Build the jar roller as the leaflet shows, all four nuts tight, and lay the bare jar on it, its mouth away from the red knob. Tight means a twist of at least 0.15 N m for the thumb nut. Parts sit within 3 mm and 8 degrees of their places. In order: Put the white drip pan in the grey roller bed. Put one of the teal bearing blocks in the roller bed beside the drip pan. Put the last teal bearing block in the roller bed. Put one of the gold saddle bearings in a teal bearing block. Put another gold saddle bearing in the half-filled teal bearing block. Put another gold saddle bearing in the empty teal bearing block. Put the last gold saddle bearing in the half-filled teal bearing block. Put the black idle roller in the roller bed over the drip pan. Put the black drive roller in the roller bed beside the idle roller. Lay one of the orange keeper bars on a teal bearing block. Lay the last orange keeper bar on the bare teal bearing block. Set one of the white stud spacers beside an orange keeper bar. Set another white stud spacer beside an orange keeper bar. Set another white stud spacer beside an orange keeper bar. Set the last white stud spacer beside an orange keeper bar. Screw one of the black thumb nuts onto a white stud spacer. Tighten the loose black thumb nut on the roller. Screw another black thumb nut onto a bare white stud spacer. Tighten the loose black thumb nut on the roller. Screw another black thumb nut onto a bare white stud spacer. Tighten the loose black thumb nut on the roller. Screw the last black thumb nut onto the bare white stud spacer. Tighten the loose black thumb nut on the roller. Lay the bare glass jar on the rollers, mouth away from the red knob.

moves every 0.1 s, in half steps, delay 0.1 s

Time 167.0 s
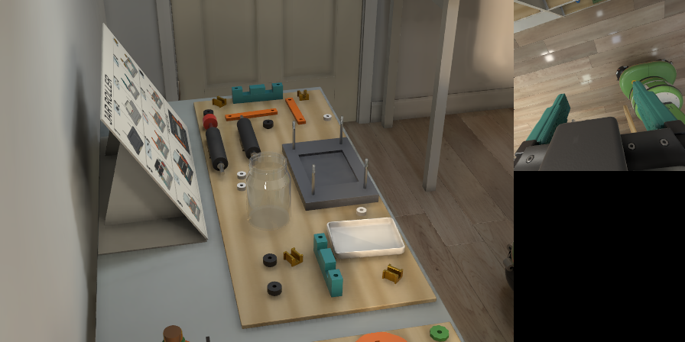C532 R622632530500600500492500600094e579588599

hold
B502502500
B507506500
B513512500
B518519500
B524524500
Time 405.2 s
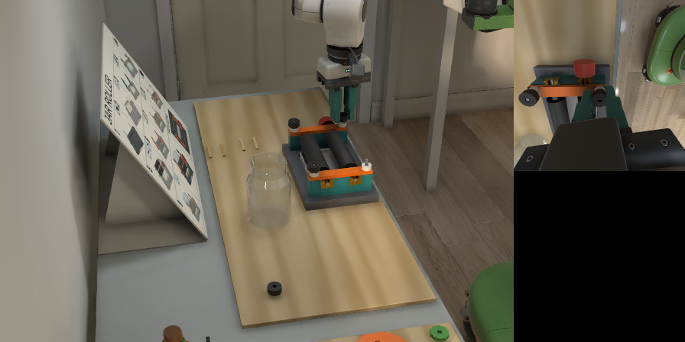C532 R541678578500600501597500524020e560613658

R500500498500616502500
R500500498500616502500
R500500498500616502500
R500500498500616502500
R498500498500616500500
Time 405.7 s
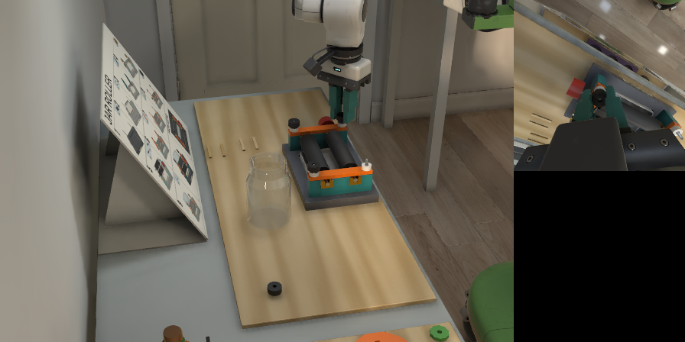C532 R542678578500600500571500429020e561614658

R498500498500616500500
R498500498500616502500
R498500498500616502500
R498500500500614500500e500506500
R498500500500614500500
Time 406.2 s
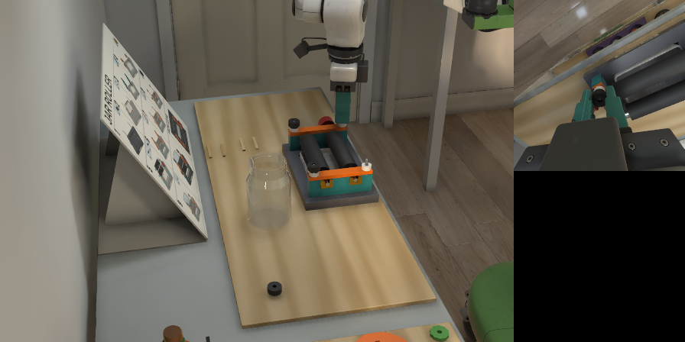C532 R542678578500600500475500403020e561614658

R498500500500616500500
R498500500502616500500
R500500500502614500500
R500500500500614500500
R500500500500598500500
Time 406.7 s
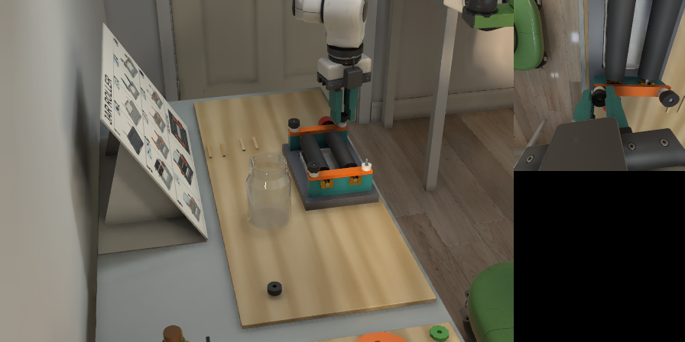C532 R541678577500600500404500472020e561614658

R500500500500556500500
hold
hold
R500500500500500500510
R500500500500500500509
hold
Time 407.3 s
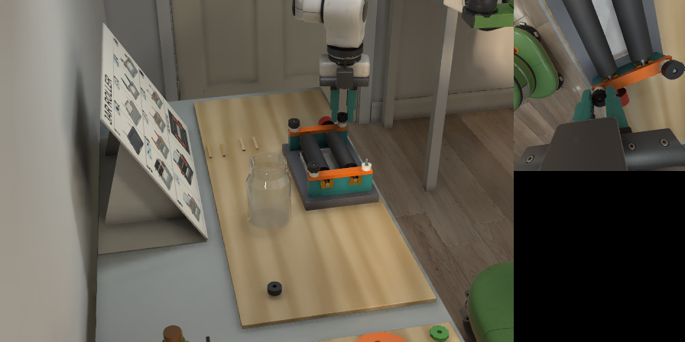C532 R541678577500600500400500507020e561614658

hold
R500500500500498500500
R500500500500464500500
R500500500500418500500
R502498500500392500500e502504502
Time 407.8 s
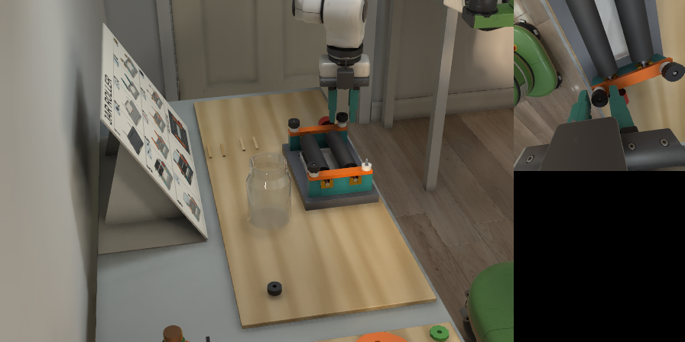C532 R541678577500600500400500498029e561614658

R502498500500386500500
R500500500500386500500
R500500500500386500500
R500500500500386500500
R500498500500384500500
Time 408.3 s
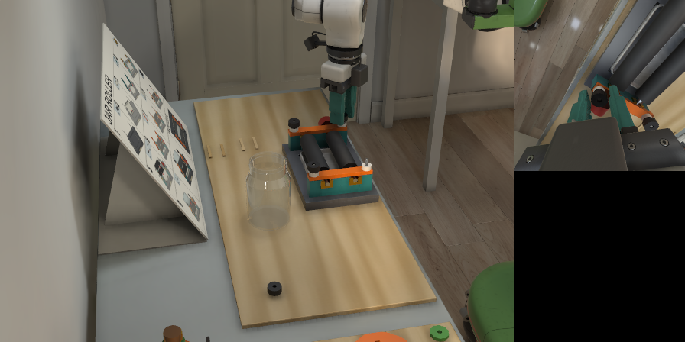C532 R541679578500600500448500414029e560614658

R500498500500384500500e498504498
R500500500500386500500
R500500500500386500500
R500500500500386500500
R500500500498386500500
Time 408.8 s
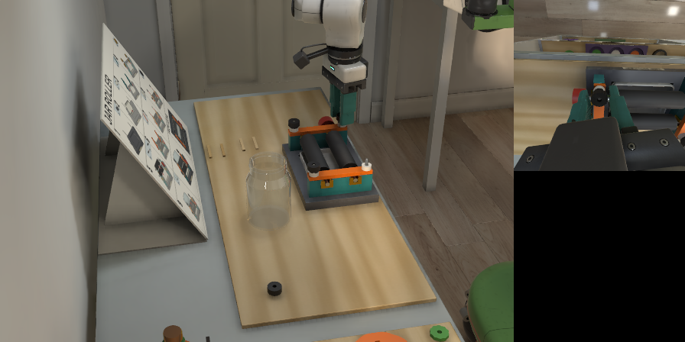C532 R541678578500600500547500412029e560614657

R500500500498384500500
R500498500500384500500
R502498500500386500500e500506500
R502500500500386500500
R500500500500386500500
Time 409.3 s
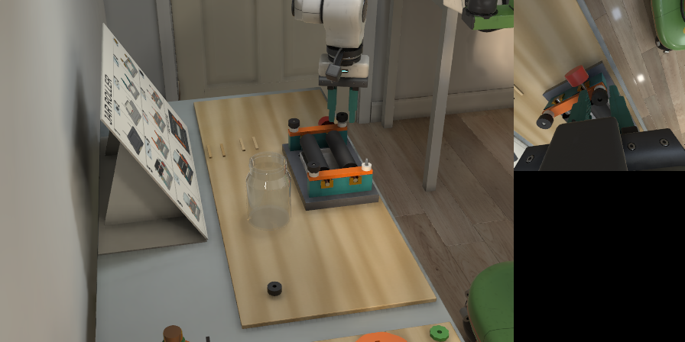C532 R541678578500600500600500496029e560614658

R500498500500386500500
R500500500500386500500
R500500500500384500500
R500500500500384500500
R500498500500386500500
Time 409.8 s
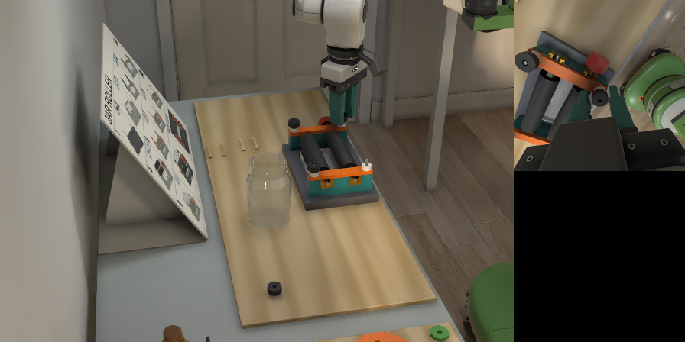C532 R541678578500600500555500584029e560614658

R500498500500386500500e502506502
R500500500500386500500
R500500500500384500500
R500500500500384500500
R502500500500388500500
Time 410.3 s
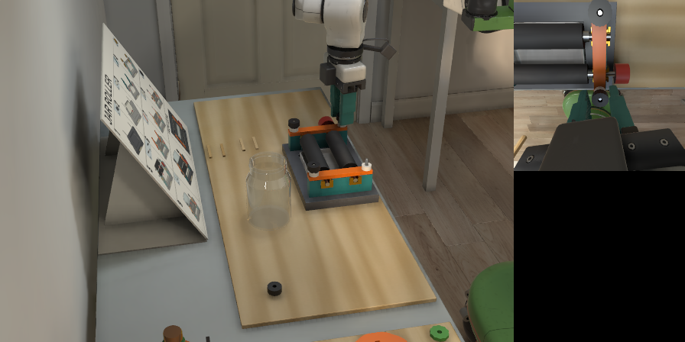C532 R541678578500600500456500590029e561614658

R502500500500424500500
R500498500500466500500
hold
R500500500500500500484
hold
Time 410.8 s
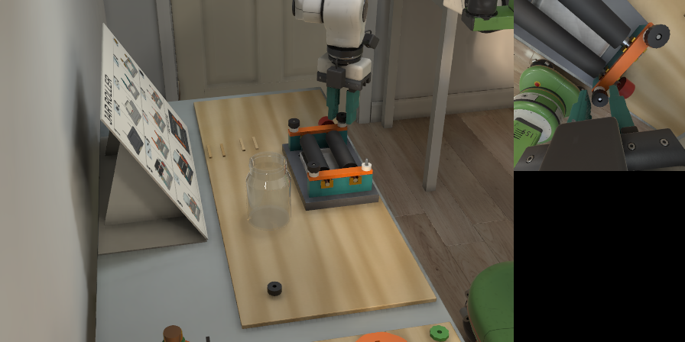C532 R541678578500600500415500553029e561614658

hold
R500498500
hold
hold
R500498500500504500500
R500498500500538500500
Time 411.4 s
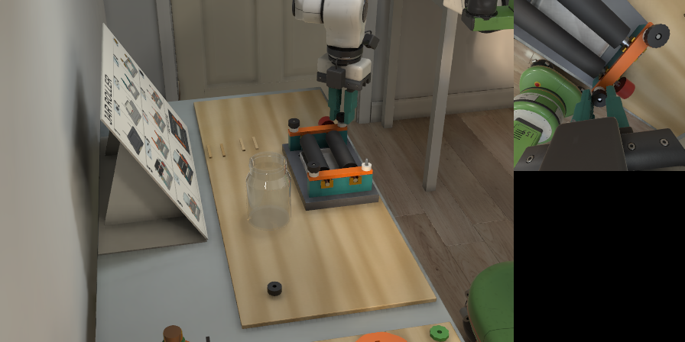C532 R541679578500600500415500553022e561614658

R500498500500580500500
R500498500500606500500
R500498500500614500500e498506498
R502498500500616500500
R502498500500616500500
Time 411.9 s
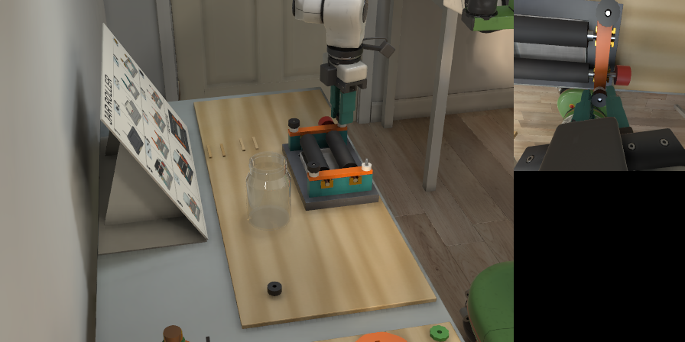C532 R541679578500600500468500595022e561614658

R502498498500614498500
R500498498500614500500
R500498498500614500500
R500498498500614500500
R500498498500616500500
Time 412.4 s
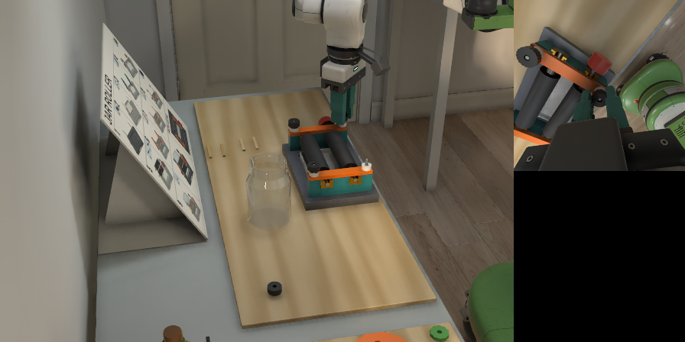C532 R541679578500600500565500576022e560614658

R500498498500616500500
R500498498500614500500e500506502
R500498498500614500500
R500498498500616500500
R500498498500616500500
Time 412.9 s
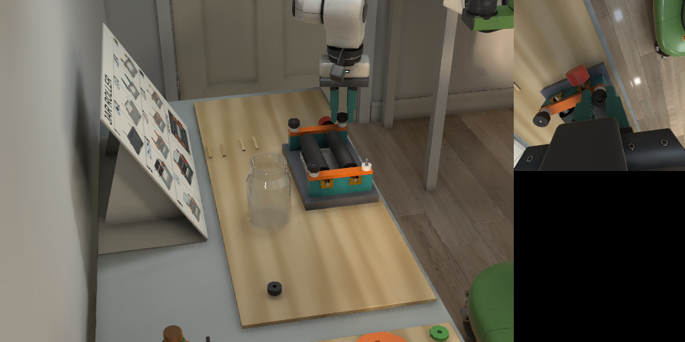C532 R541679578500600500599500483022e560615658

R500498498500614500500
R500498498500614500500
R500498498500614500500
R500498498500616500500e498506498
R500498498500616500500
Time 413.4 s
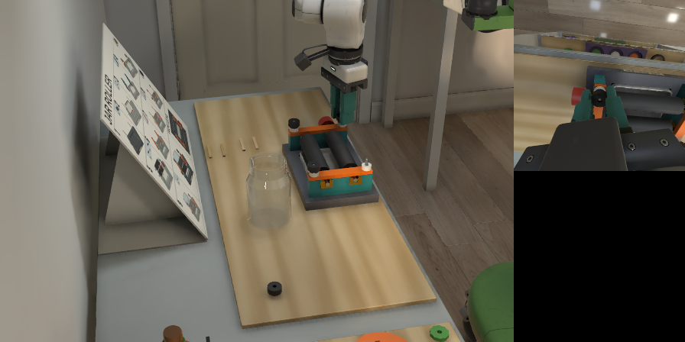C532 R542679578500600500536500407022e560614658

R500498498500614500500
R500498500500614500500
R500498500500616500500
R500498500500616500500e502504502
R500498500500614500500
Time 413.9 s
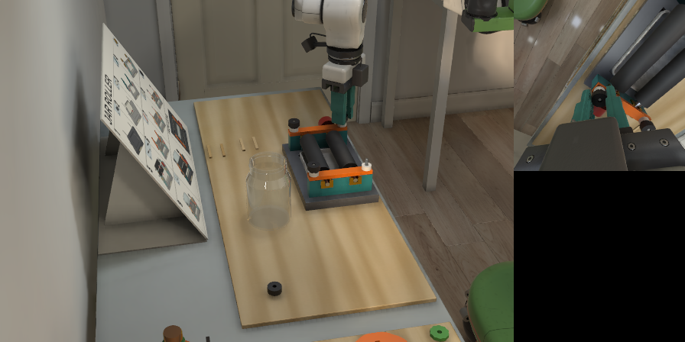C532 R541679578500600500438500422022e561615658

R500498500500614500500
R500498500500612500500
R500498500500578500500
R500498500500534500500
hold
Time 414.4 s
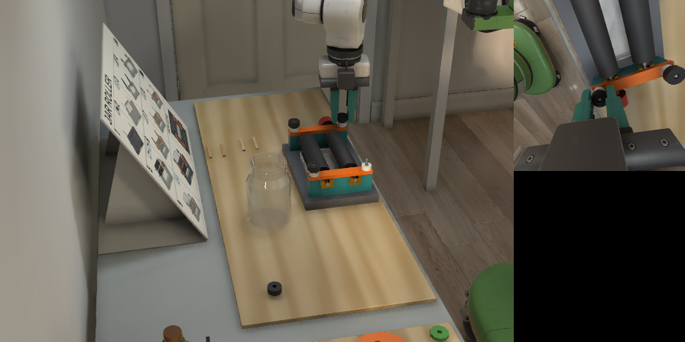C532 R541679578500600500400500504022e561615658

hold
R500498500502500500510
R500498500502500500507
R500498500500500500500
hold
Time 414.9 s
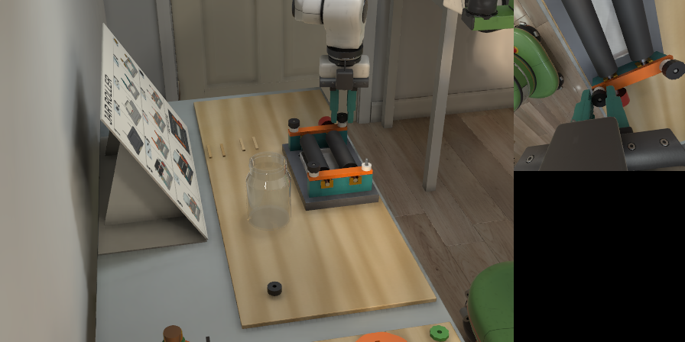C532 R541679578500600500400500507022e560615658

hold
hold
R500500500500496500500
R500500500500462500500
R500500500500420500500
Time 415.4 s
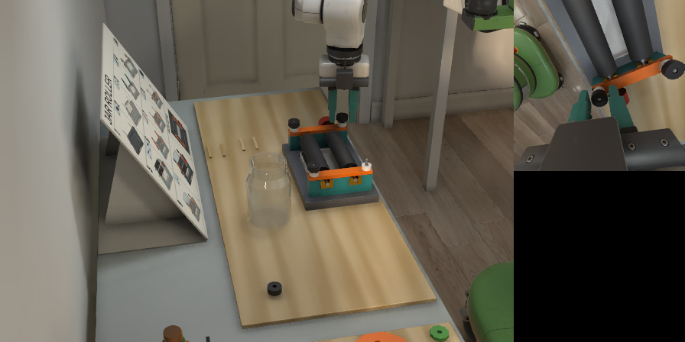C532 R541679578500600500400500506029e561615658

R502500500500394500500e502504502
R502498500500386500500
R500498500500384500500
R500498500500384500500
R500500500500386500500
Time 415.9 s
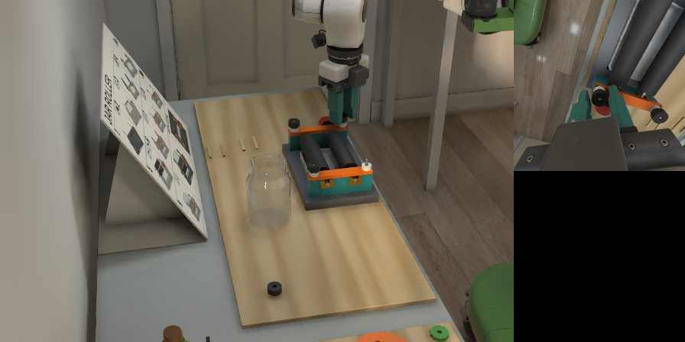C532 R541678578500600500432500427029e561615658

R500500500500386500500
R500500500500386500500
R500500500500386500500
R500500500500384500500
R500500500500384500500
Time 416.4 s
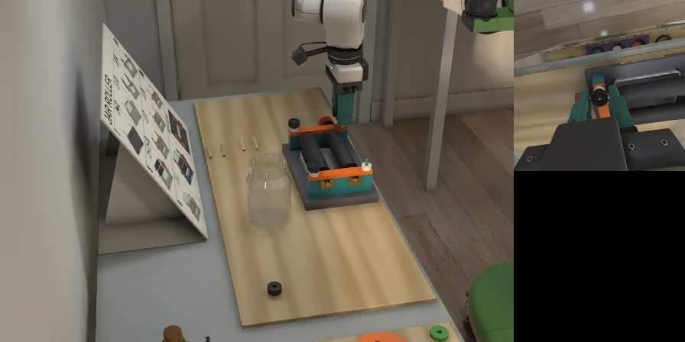C532 R541679578500600500528500404029e560614658

R500498500498386500500
R502498500498386500500
R500500500500386500500
R500500500500386500500
R500500500500386500500
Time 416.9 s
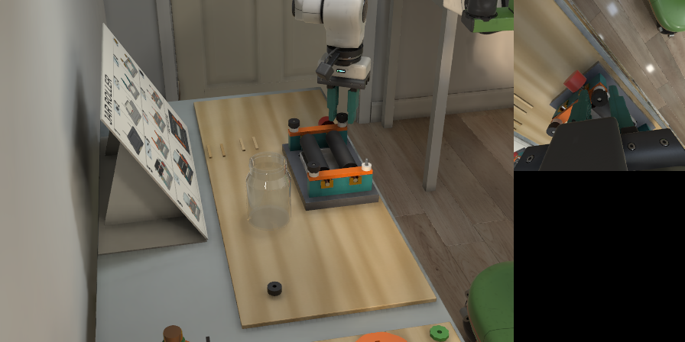C532 R541679578500600500597500475029e560614658

R500498500500384500500
R500498500500384500500
R500500500500386500500
R500500500500386500500
R500500498500386500500
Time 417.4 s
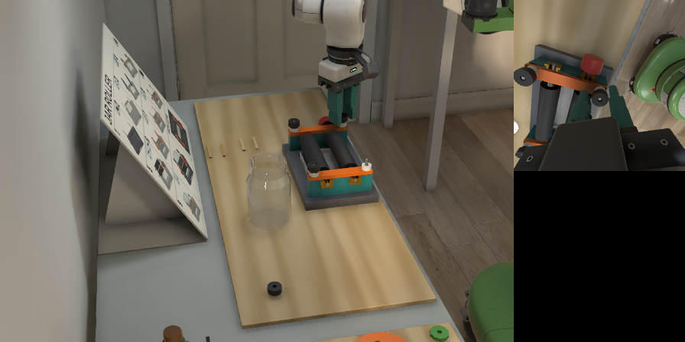C532 R541679578500600500571500570029e560614658

R502498498500384500500e498508498
R502500500500384500500
R500500502500386500500
R500500500500386500500
R500498500500386500500
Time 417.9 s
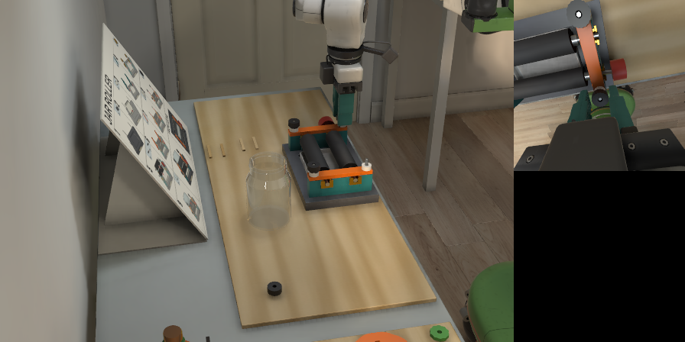C532 R541679578500600500476500597029e561615658

R500498500500388500500
R500500500500422500500
R500500500500466500500
hold
R500498500500500500485
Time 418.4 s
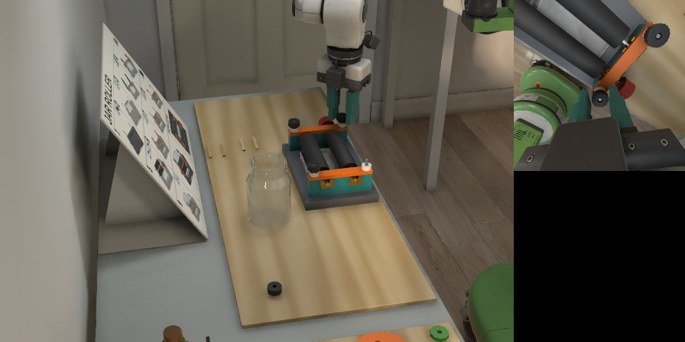C532 R541679578500600500415500553029e561614658

hold
hold
hold
R502500500500504500500
R502500500500538500500
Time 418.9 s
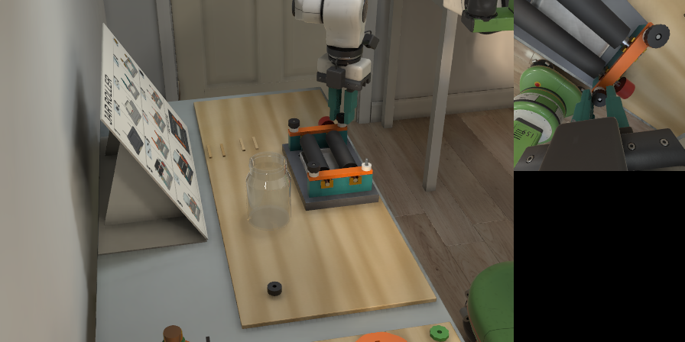C532 R541679578500600500415500553021e561614658

R502500500500582500500
R502500500500608500490
R502500500500614500500e498504498
R502500500500614498500
R502500500500616498500
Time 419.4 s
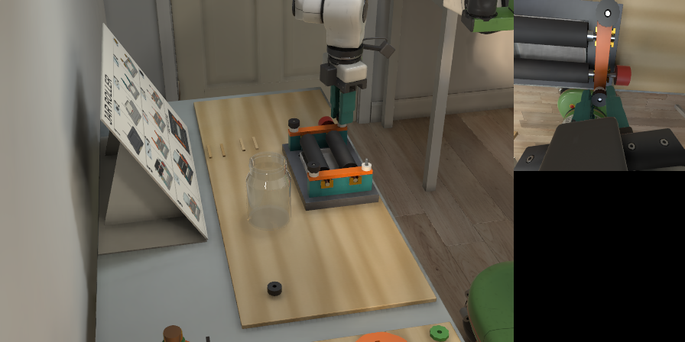C532 R541679578500600500468500595021e561614658

R502500500500616500500
R502500498500616500500
R502500498500614500500
R502500498500614500500
R502500498500614500500
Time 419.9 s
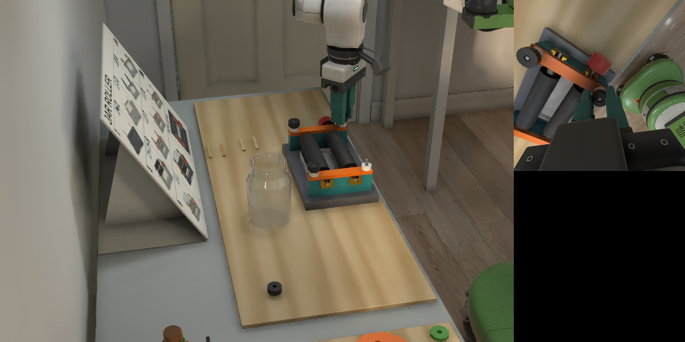C532 R541679578500600500565500576021e561614658

R500500498500616500500
R500500498500616500500
R500500498500614500500e500510502
R500500498500614500500
R500500498500616500500
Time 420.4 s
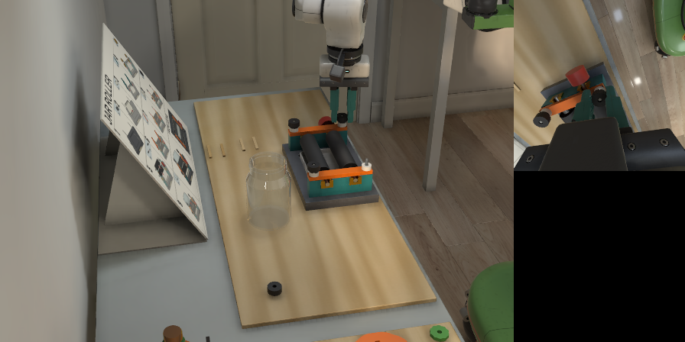C532 R541679578500600500598500483021e560614658

R500500498500616500500
R500500498500614500500
R500500498500614500500
R500500498500614500500
R498500498500616500500e500508502
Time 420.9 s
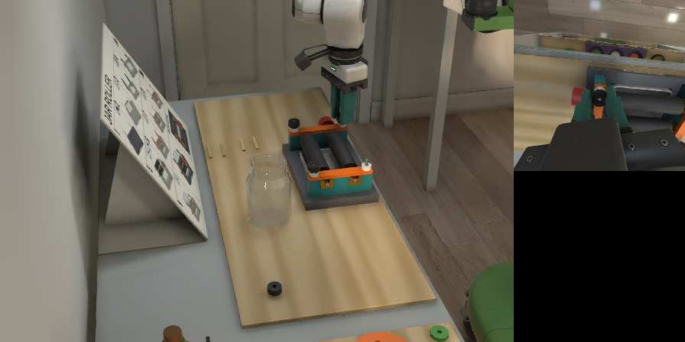C532 R542679578500600500535500406021e560614658

R498500500500616502500
R498500500500616502500
R500500500500614500500
R500500500500614500500
R500500500500614500500
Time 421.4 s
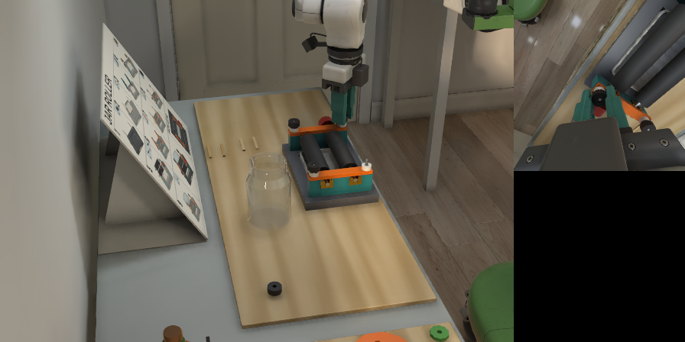C532 R542679578500600500438500422021e561615658

R500500500500616500500
R500500500500612500500
R500500500500578500500e496508499
R500500500500534500500
hold
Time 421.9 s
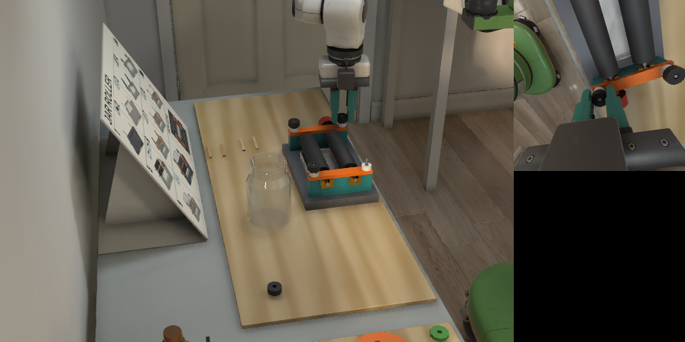C532 R541679578500600500400500504021e561616658

hold
R500500500500500500510
R500500500500500500508
hold
hold
R500500500500496500500
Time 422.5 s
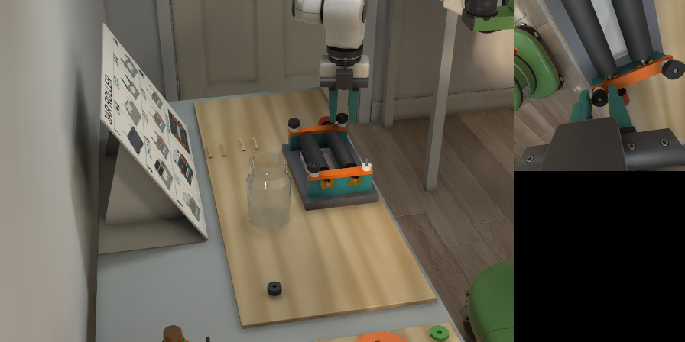C532 R541679578500600500400500508031e561616658

R500500500500464500500
R500500500500422500500
R500498500500398500500
R502498500500392500500
R502500500500390500500
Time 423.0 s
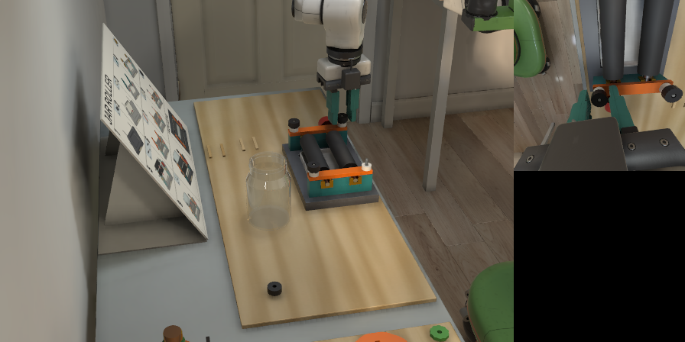C532 R541679578500600500407500462029e561616658

R500500500500390500500
R500500500500390500500
R500498500500390500500
R500498500500390500500
R500500500500390500500
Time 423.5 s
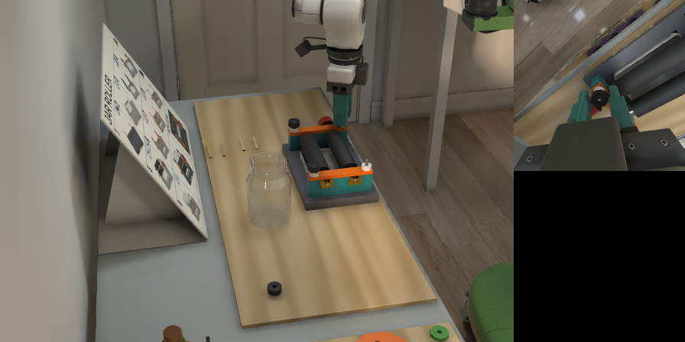C532 R541679578500600500481500402029e560615658

R500500500500390500500e501506504
R500500500500390500500
R500500500500392500500
R500500500498392500500
R500498500498390500500
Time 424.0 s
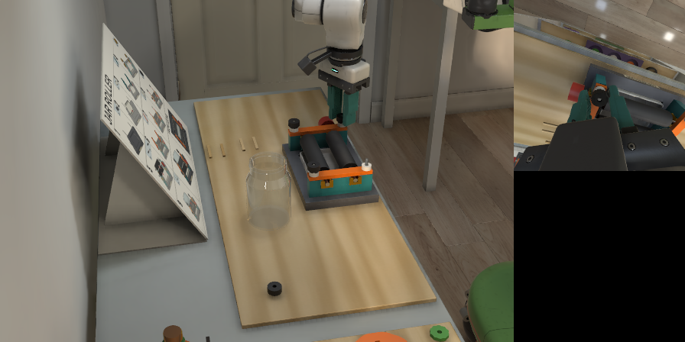C532 R541679578500600501571500430029e560615657

R500498500500390500500
R500500500500390500500
R502500500500390500500e502506502
R502500500500390500500
R500498500500390500500
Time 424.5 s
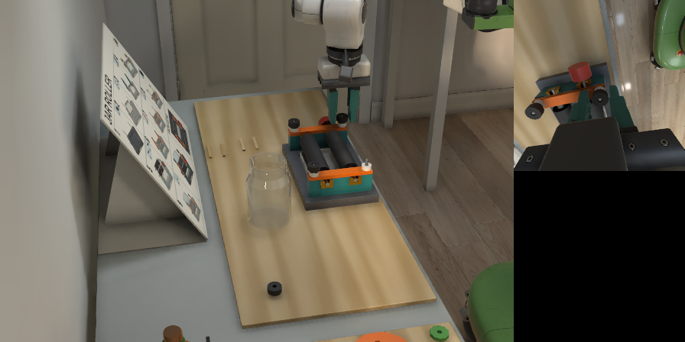C532 R541679578500600500598500521029e560614658

R500498500500390500500
R500500500500392500500
R500500500500392500500
R500500500500390500500
R500500500500390500500
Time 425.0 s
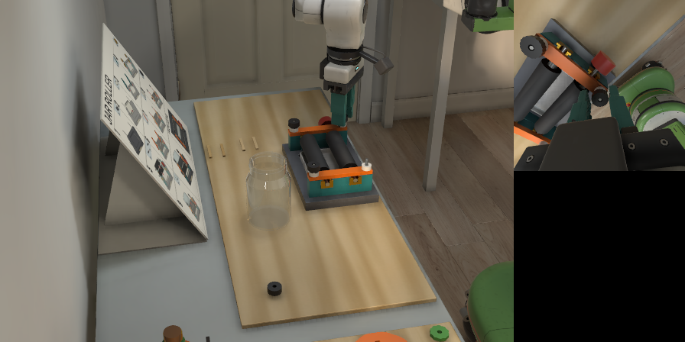C532 R541679578500600500536500593029e560614658

R500498500500392500500
R500498500500426500500
R500500500500468500500
hold
R500500500500500500484
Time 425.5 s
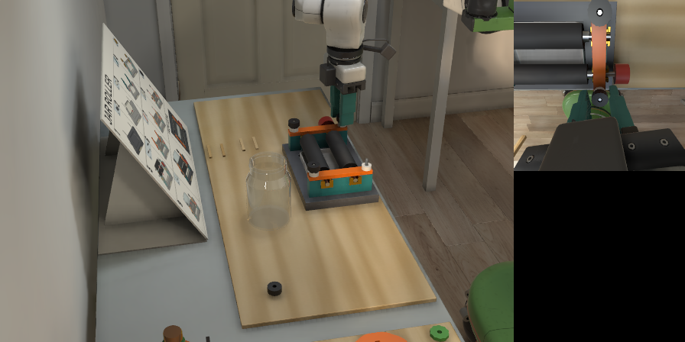C532 R541679578500600500465500594029e561614658

hold
hold
hold
hold
hold
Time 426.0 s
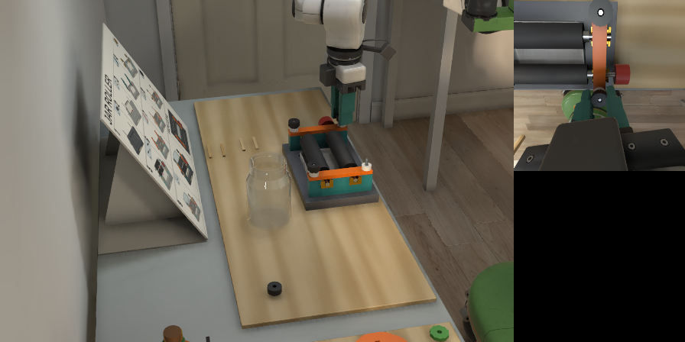C532 R541679578500600500465500594022e560614658

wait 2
R502498500500546500500
R502498500500592500500e500506500
R502498500500614500500
R502498498500614500500
R502498498500614500500
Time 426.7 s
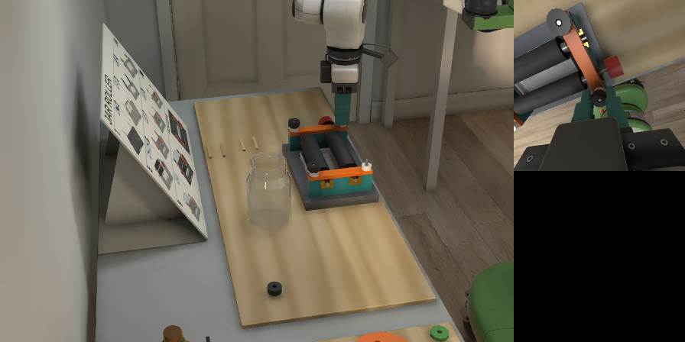C532 R541679578500600500516500599021e560614658

R500498498500614500500
R500498498500616500500
R500498498500616500500
R500498498500614500500
R500498498500614500500
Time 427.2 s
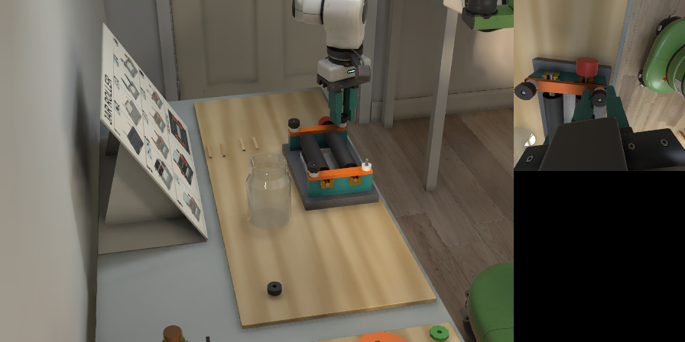C532 R541679578500600500593500537021e560614658

R500498498500616500500e500506502
R500498498500616500500
R500498498500614500500
R500498498500614500500
R500498498500616500500
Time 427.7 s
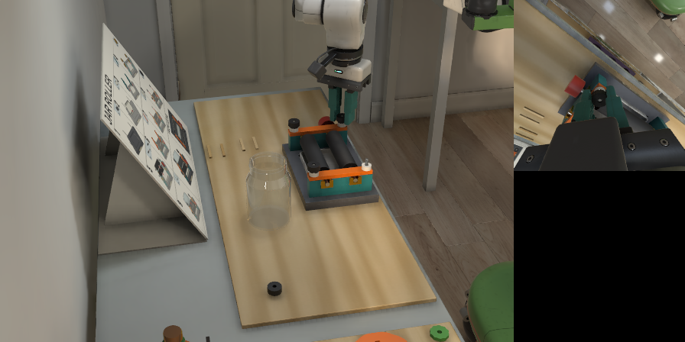C532 R541679578500600500579500439021e560615658

R500498498500612500500
R500498498500592500500
R500498498500570500500
R500498500500558500500e502508502
R500498500500556500500
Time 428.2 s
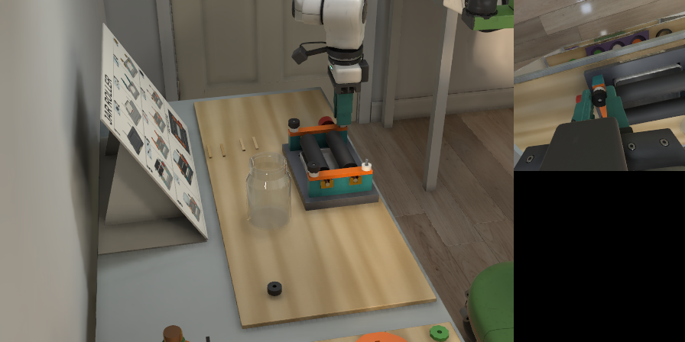C532 R542679578500600500504500400021e560615658

R500498500500558500500
R500498498500556500500
R500500500500542500500
R500500500500528500500
R500500500500520500500
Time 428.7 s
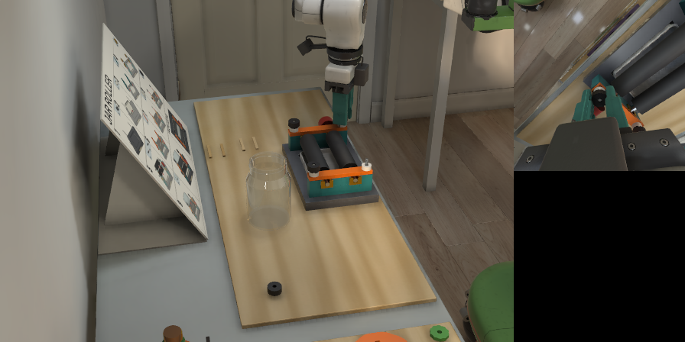C532 R542679578500600500458500409021e561616658

R500500500500520500500
R500500500500520500500
R500500500500520500500
R500500500500520500500
R500500500500522500500
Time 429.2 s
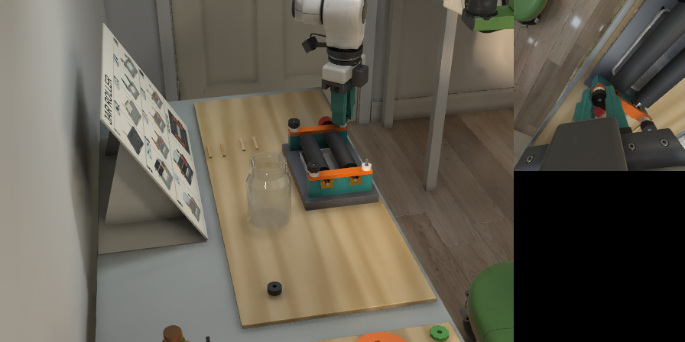C532 R541679578500600500444500417020e561616658

R500500500500494500500
hold
hold
R500500500500498500500
hold
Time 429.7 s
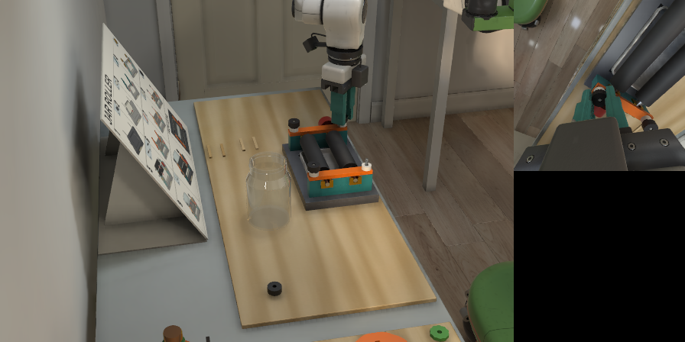C532 R541679578500600500443500418020e561615658

R500500500500498500510
R500500500500500500507
hold
hold
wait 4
R500476500500494500500
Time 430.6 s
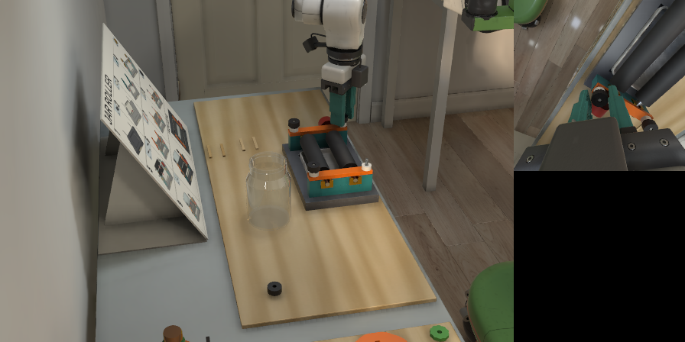C532 R541679578500600500443500418027e561616658

R500450498500488500500
R499424494500474500500
R495414481500458500500
R484434449500450500500
R472464417500448500500
